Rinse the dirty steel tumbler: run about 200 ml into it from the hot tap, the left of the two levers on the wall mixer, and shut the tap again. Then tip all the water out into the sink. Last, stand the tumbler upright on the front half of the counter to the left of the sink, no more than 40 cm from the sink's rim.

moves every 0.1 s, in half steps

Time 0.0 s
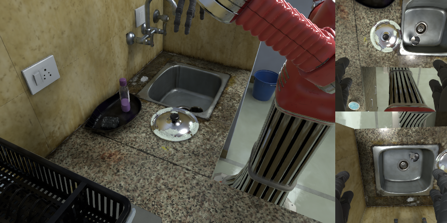C541 R577578533500600500457500410126t518426647i518574647m482574647r482426647e656513556 L521572454500600500542500591126t518574647i518426647m482426647r482574647e529527373

R502498498 L502498498
R502500498 L502500498
R500508500e503494486 L502508500e491524502
R500518500e503494474 L500518500e487544504
R500526498e503504474 L498528498e485556503
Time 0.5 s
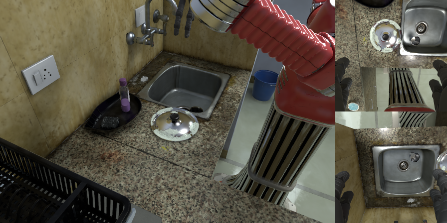C541 R577582533500600500457500410126t518426647i518574647m482574647r482426647e656512553 L521576454500600500542500591126t518574647i518426647m482426647r482574647e527532374

R500534498e502514478 L500534498e487558504
R502544500e500520480 L502544500e487564504
R502550500e498524481 L502552500e485568503
R502550500e499526484 L502550500e487564504
R502540500e498528487 L502540500e491556504
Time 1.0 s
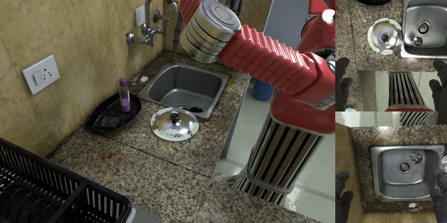C541 R577595533500600500457500410126t518426647i518574647m482574647r482426647e656518548 L521589454500600500542500591126t518574647i518426647m482426647r482574647e523549374

R502534498e500530490 L502534498e493550503
R502536498e498532489 L502538498e491552502
R500538498e498532491 L500540500e491552502
R500538500e498532491 L500540500e491552504
R502536500e498532491 L500534500e493550505
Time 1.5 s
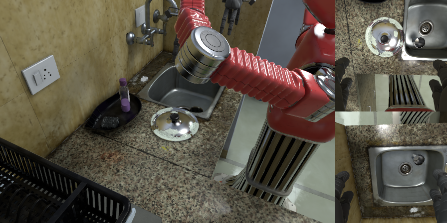C541 R577606533500600500457500410126t518426647i518574647m482574647r482426647e656526545 L520600454500600500542500591126t518574647i518426647m482426647r482574647e521563375

R502538500e498532491 L502536498e491550502
R502538498e498534491 L502538498e491550502
R502540498e498534491 L500540498e491552504
R500536500e498534491 L500536500e491550504
R502538500e497536493 L502540500e491552504
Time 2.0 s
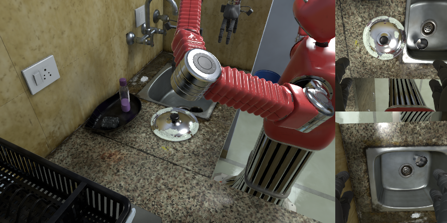C541 R577616533500600500457500410126t518426647i518574647m482574647r482426647e655535543 L520610454500600500542500591126t518574647i518426647m482426647r482574647e519576376

R502538498e497534493 L502540498e491552504
R502538498e498532491 L502538498e491550504
R500536498e498534491 L502536498e491550504
R500536500e497536493 L502534500e491550506
R502538500e498538498 L502536500e489552506
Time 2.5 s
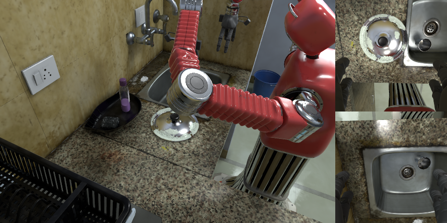C541 R577628533500600500457500410126t518426647i518574647m482574647r482426647e655544541 L521622454500600500542500591126t518574647i518426647m482426647r482574647e516590377

R502540498e498538500 L502540500e489554506
R502536498e500538500 L502536498e489554506
R502530498e500538498 L502532498e488552508
R502522498e504538499 L502524498e490546510
R502514498e504526499 L502514498e492536509
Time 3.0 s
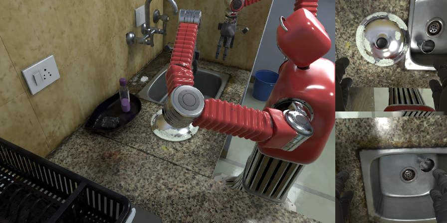C541 R577637533500600500457500410126t518426647i518574647m482574647r482426647e656555541 L521631454500600500542500591126t518574647i518426647m482426647r482574647e513604379

Le494522507
L504496499
hold
R502500500 L502500500
hold
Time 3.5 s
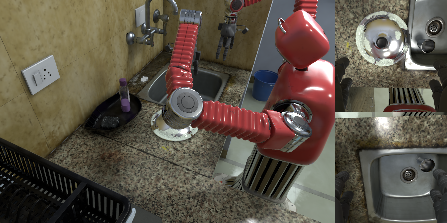C541 R577637533500600500457500410126t518426647i518574647m482574647r482426647e656556541 L521631454500600500542500591126t518574647i518426647m482426647r482574647e513607380

Lt500499500i500501500m500501500r500498500
L505504505t500495500i500505500m500505500r500495500
L512514513502500502500t500492500i500508500m500508500r500492500e502494502
L520528524503500505500t500490500i500510500m500510500r500490500e506480501
L525538536503500507500t500490500i500511500m500511500r500490500e509470506
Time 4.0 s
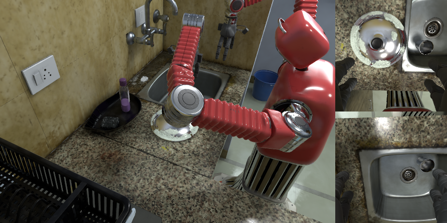C541 R577637533500600500457500410126t518426647i518574647m482574647r482426647e656556541 L524636458498600501542500591113t518564647i518436647m482436647r482564647e513605381

L533552548502500509500t500492500i500504500m500504500r500496500e511466518
L538560555504500509500t500495500i500504500m500504500r500496500e507478534
L543566560506500509500t500504501i500504501m500504501r500496501
L543568562506500509500t500494502i500520501m500520501r500480501
L543570562506500509500t500502500i500501500m500501500r500499500
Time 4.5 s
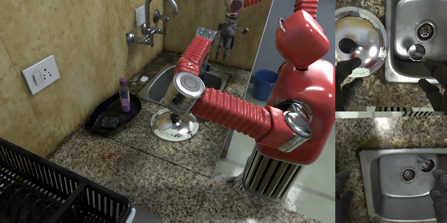C541 R577637533500600500457500410126t518426647i518574647m482574647r482426647e656556541 L534653473489599504542500591093t518558648i518449648m482449648r482551648e515602391

L545568562506500509500t500497499i500498499m500498499r500502499
L543566560506500509500
L543568560504500511500t500499499
L540572555504502509500
L533574548505502507500
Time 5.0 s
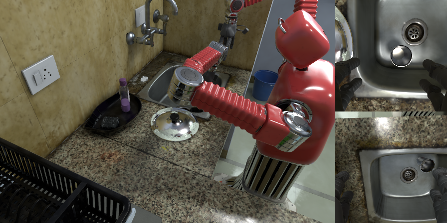C541 R577637533500600500457500410126t518426647i518574647m482574647r482426647e656556541 L545673489481598508543501590098t518557647i518443647m482443647r482557647e517608411

L523580535505500507500
L517584526
L511578516
L503566505e501534515
L500548500502500500500e499518504
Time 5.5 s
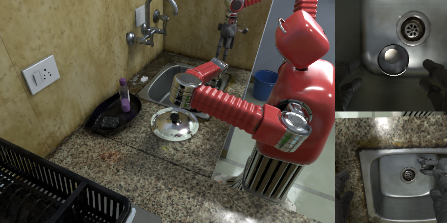C541 R577637533500600500457500410126t518426647i518574647m482574647r482426647e656556541 L548694494479597509542501591099t518557647i518443647m482443647r482557647e518619420

L500530500e500514502
L500514498e500512502
hold
hold
L502496500
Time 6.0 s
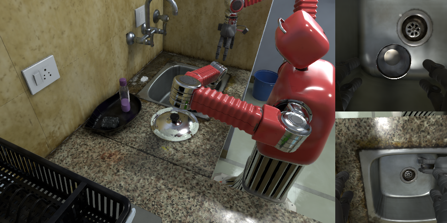C541 R577637533500600500457500410126t518426647i518574647m482574647r482426647e656556541 L547697494478597510542500591099t518557647i518443647m482443647r482557647e518621420

hold
hold
hold
L502496498
hold
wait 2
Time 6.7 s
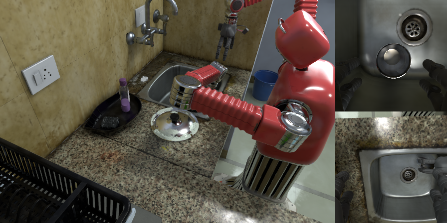C541 R577637533500600500457500410126t518426647i518574647m482574647r482426647e656556541 L548697494478597510542500591099t518557647i518443647m482443647r482557647e518621420

L498512502t500495500i500503500m500503500r500497500
L495532505t500493500i500506500m500506500r500494500
L492556511i500505500m500505500r500495500
L487570512t500498500i500505500m500505500r500495500
L490560508502502502500i500505500m500505500r500495500
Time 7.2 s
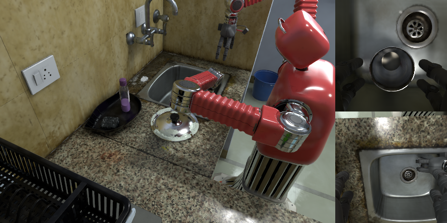C541 R577637533500600500457500410126t518426647i518574647m482574647r482426647e656556541 L546708496479597510542500591087t518551647i518448647m482448647r482552647e519628422

L494540507t500499500
R502496498 L497520504t500498500m500503500
Lt500497500
Li500505500m500505500r500495500
Lt500492500i500515499m500515499r500485499
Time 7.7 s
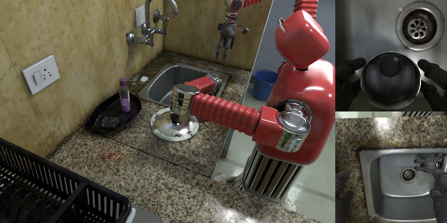C541 R577637533500600500457500410126t518426647i518574647m482574647r482426647e656556541 L545714497478597511543500590080t518549647i518453647m482453647r482547647e519632423

Lt500499500i500500499m500499500r500500499
Li500496500m500496500r500504500
Lt500501500i500500501m500500501r500500501
Lt500496500i500508501m500508500r500492501
Lt500491500i500512500m500512500r500488500
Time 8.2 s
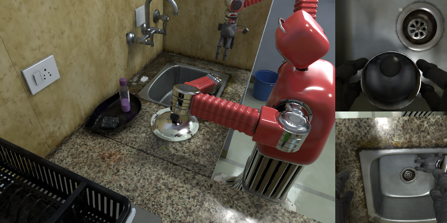C541 R577637533500600500457500410126t518426647i518574647m482574647r482426647e656556541 L545714497478597511543500590071t518546647i518458647m482458647r482542647e519632423

Lt500489500i500510500m500510500r500490500
Lt500489500i500504500m500505500r500496500
Lt500495500i500500499m500500499r500500499
Lt500496499i500509498m500509498r500492498
Lt500485496i500526493m500526493r500475494
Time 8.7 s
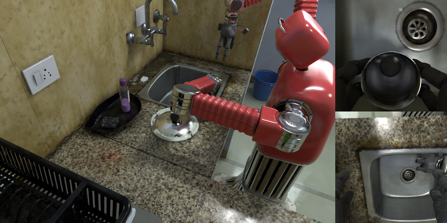C541 R577637533500600500457500410126t518426647i518574647m482574647r482426647e656556541 L545714497478597511543500590056t518536647i518464647m482464647r482536646e519632423

Lt500474492i500540486m500540486r500462487
Lt500471491i500542484m500542484r500458484
L500494502t500473492i500539485m500540485r500460485
L497488504500502500500t499476493i500536487m500536487r500463487
L489482512500506500500t499478494i500534489m500534489r500466489
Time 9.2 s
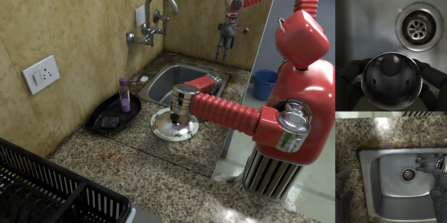C541 R577637533500600500457500410126t518426647i518574647m482574647r482426647e656556541 L544713497478597511544500590051t519534646i518467646m482467646r482534646e519631423

L478478526498510500500t499479495i500532490m500532490r500468490
L465476544498516500500t500480495i500531490m500531490r500469491
L454478558500522498500
L443482570500526498500i500530491m500530491r500470491
L438488575500528500500
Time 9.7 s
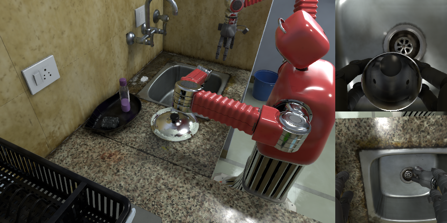C541 R577637533500600500457500410126t518426647i518574647m482574647r482426647e656556541 L534708511481597513558500582051t519534646i518467646m482467646r482534646e521630427

L437496579500528500500t499481495
L437500581502528500500
L440506574502526500500
L446512567502526502500
L459516553502520502500
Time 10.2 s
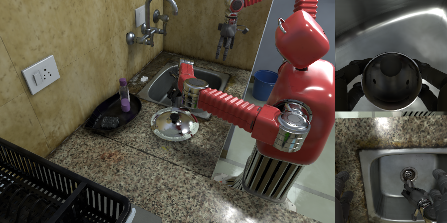C541 R577637533500600500457500410126t518426647i518574647m482574647r482426647e656556541 L517710531486598517577500564052t519534646i518467646m482467646r482534646e531637441

L470516539502516502500
L481514525502510502500
L492510511502506502500
hold
L500500500
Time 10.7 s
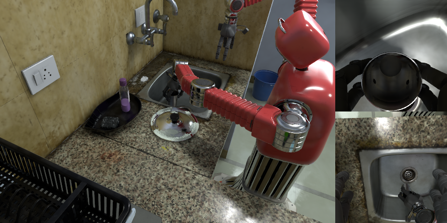C541 R577637533500600500457500410126t518426647i518574647m482574647r482426647e656556541 L513714537487597519582500557052t519534646i518467646m482467646r482534646e539641448

hold
hold
L502496498500500500500
Lt500490498i500516497m500516497r500484497
Lt500499500i500501500m500501500r500499500
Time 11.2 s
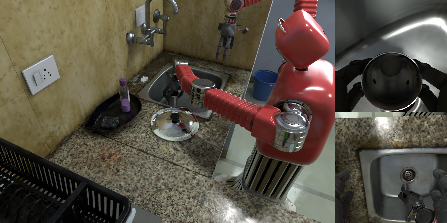C541 R577637533500600500457500410126t518426647i518574647m482574647r482426647e656556541 L513714537487597519582500557052t519535646i518467646m482466646r482534646e539641448

Lt500501500i500499500m500499500r500501500
hold
Lt500501500r500501500
Li500500499m500499500
Lt500505500i500496500m500495500r500504500
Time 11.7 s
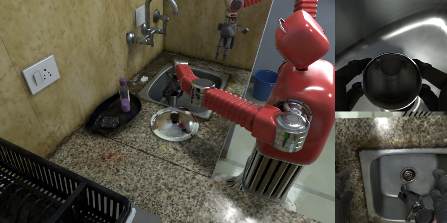C541 R577637533500600500457500410126t518426647i518574647m482574647r482426647e656556541 L513714537487597519582500557057t519537646i518465646m482464647r482537647e539641448

Lt500509500i500490500m500490500r500508500
Lt500512500i500486500m500488500r500512500
Lt500510500i500488500m500489500r500511500
hold
hold
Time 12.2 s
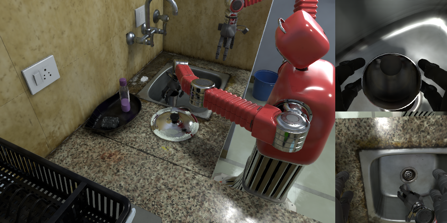C541 R577637533500600500457500410126t518426647i518574647m482574647r482426647e656556541 L513714537487597519582500557082t519549646i518451646m482452647r482549647e539641448

Li500499500
hold
L502490498
L503478496
L506458491
L509440487
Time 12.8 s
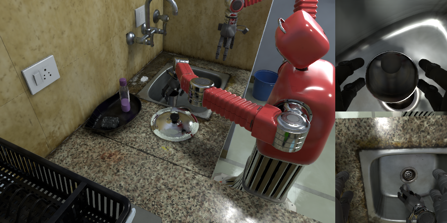C541 R577637533500600500457500410126t518426647i518574647m482574647r482426647e656556541 L513711537487597519582500557085t519551646i518450646m482450647r482550647e536639446

L511436488
L508450491
L505470495
L503486496
hold
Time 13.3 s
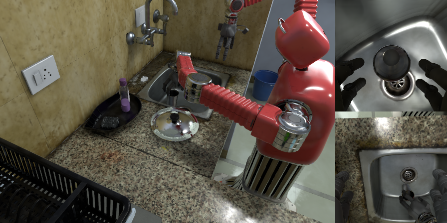C541 R577637533500600500457500410126t518426647i518574647m482574647r482426647e656556541 L515700535487597519582500557085t519551646i518450646m482450647r482550647e533632443

hold
hold
L502488498502498502500t500495500i500504500m500503500r500496500
L501476496505496505500t500492500i500507500m500507500r500493500
L500460492511492508500t500489500i500510500m500510500r500490500
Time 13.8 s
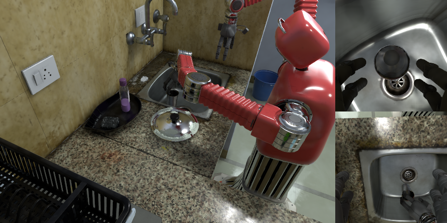C541 R577637533500600500457500410126t518426647i518574647m482574647r482426647e656556541 L515697534484596521581501559075t519545646i518454646m482453647r482546647e531631441

L500446488514490511500t500491500i500511500m500511500r500489500
L501430484519488516500i500505500m500505500r500495500
L500420482521484518500t500497500i500504500m500505500r500495500
L498412481522482521500t500494500i500509499m500510499r500491499
L498412481522484521500t500499500i500501500m500501500r500499500
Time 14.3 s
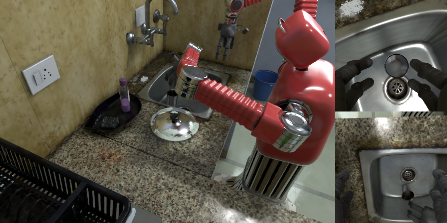C541 R577637533500600500457500410126t518426647i518574647m482574647r482426647e656556541 L514679531467588533573501569058t519537646i518463646m482463647r482537646e524618430

L494408480522484523500i500500501m500499500r500501500
L492408480520482522500m500497500r500503500e501438474
L490404480518482524500i500499500m500499500r500501500
L487402481518482524500
L487406483518482524500
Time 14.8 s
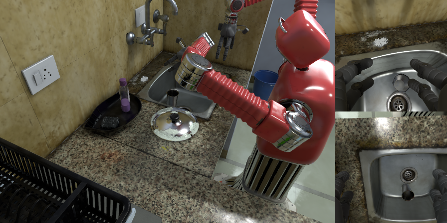C541 R577637533500600500457500410126t518426647i518574647m482574647r482426647e656556541 L510651525441569542559501581058t519537646i518463647m482463646r482537646e524602422

L485406485517482526500
L484414491515482526500
L480416496515482526500
L477424502515484527500
L474428505513484527500
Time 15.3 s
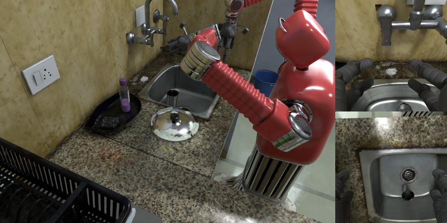C541 R577637533500600500457500410126t518426647i518574647m482574647r482426647e656556541 L503628524421546540545501589058t519537646i518463646m482463647r482537646e528591421

L476440505511484525500
L480448506510486520500
L489464504507490514500
L491474502504494511500
hold
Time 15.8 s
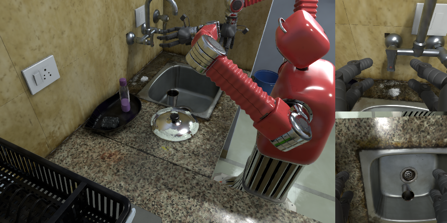C541 R577637533500600500457500410126t518426647i518574647m482574647r482426647e656556541 L498618525411531534536500593058t519537646i518463646m482463647r482537646e533588426

L500494500
hold
hold
L491502502t500499500i500502500m500502500r500498500
L476506507t500495500i500505500m500505500r500495500
L456514516t500492500i500509500m500508500r500492500
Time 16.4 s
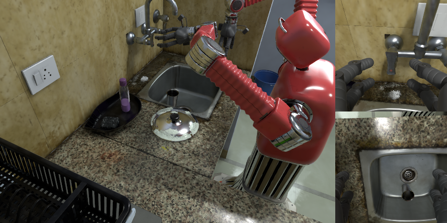C541 R577637533500600500457500410126t518426647i518574647m482574647r482426647e656556541 L495619527411531534536500593053t519534646i518466647m482466647r482534646e532589426

L445518520t500489500i500511500m500511500r500489500
L452516517t500489500i500512500m500512500r500488500
L469508510t500488500i500512500m500512500r500488500
L487502505t500489500i500512500m500512500r500489500
Li500508500m500508500r500492500
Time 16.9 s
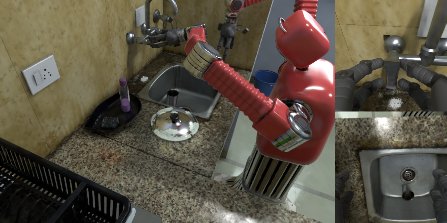C541 R577637533500600500457500410126t518426647i518574647m482574647r482426647e656556541 L485622530411531534536500593022t519519646i518481647m482480647r482520646e531594429

Lt500493498i500511497m500511497r500489497
Lt500485493i500522489m500522489r500478490
Lt499476487i500535479m500534480r500466480
Lt499475486i500536478m500534480r500465479
Lm500532482r500466480
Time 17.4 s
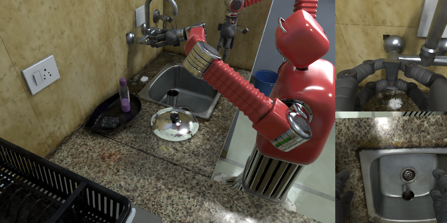C541 R577637533500600500457500410126t518426647i518574647m482574647r482426647e656556541 L485623530412532534536500593012t518514645i518486646m482488644r482514645e531594429

L505496497504500501500t500476487i500534479m500531482
L503496495513500498500
L504496493522500494500
L502496490529500489500
L502498490533500486500e480508469
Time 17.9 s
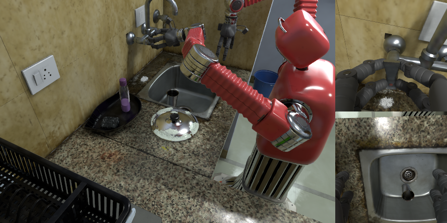C541 R577637533500600500457500410126t518426647i518574647m482574647r482426647e656556541 L484623530414533539535482592012t519514645i518486645m482488644r482514645e528596426

L502498490537500487500
L502498490537500487500
L502498490537500487500
L502500490537500487500
L502500490538500485500m500530483
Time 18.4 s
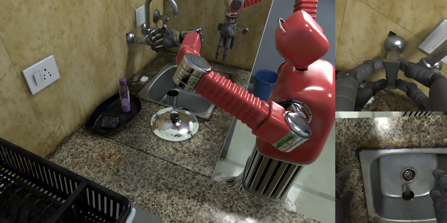C541 R577637533500600500457500410126t518426647i518574647m482574647r482426647e656556541 L484623528419531550530449580012t519514645i518486645m482488644r482514645e522600418

L502500490538500485500
L502500490537498487500
L504502493537498487500
L504502493538498485500
L504502493538498485500e484530478
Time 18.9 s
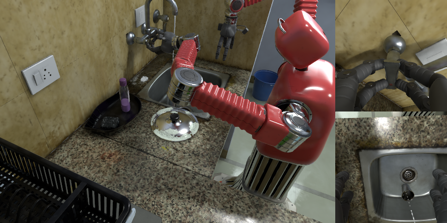C541 R577637533500600500457500410126t518426647i518574647m482574647r482426647e656556541 L483625527423526559519421559012t519514645i518486645m482487644r482514645e517609411

L504502493537498487500e486534479
L504502493535498487500e487538483
L503502495533498488500
L505500495528498491500
L505498495517498495500
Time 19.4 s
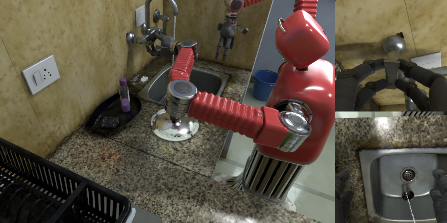C541 R577637533500600500457500410126t518426647i518574647m482574647r482426647e656556541 L483626526426518565509407535012t519514645i518486645m482487644r482514645e514618407

hold
hold
hold
hold
Li500534478m500530484
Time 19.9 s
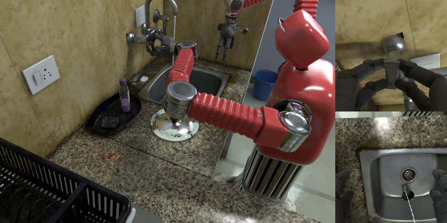C541 R577637533500600500457500410126t518426647i518574647m482574647r482426647e656556541 L483626526426517565508406534012t519514645i518486645m482487644r482514645e513619407

hold
hold
hold
hold
hold
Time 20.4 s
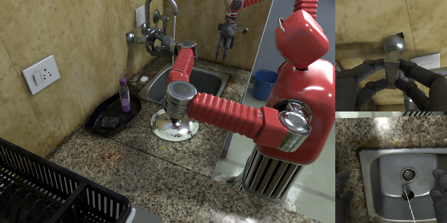C541 R577637533500600500457500410126t518426647i518574647m482574647r482426647e656556541 L483626526426517565508406534012t519514645i518486645m482487644r482514645e513619406

hold
hold
hold
hold
Lm500529485
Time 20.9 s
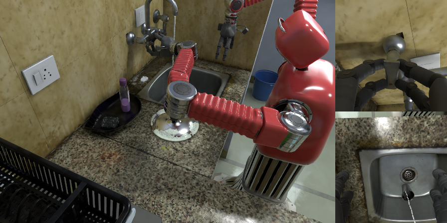C541 R577637533500600500457500410126t518426647i518574647m482574647r482426647e656556541 L483626526426517565508406534012t519514645i518486645m482487644r482514645e513619406

hold
hold
hold
hold
hold
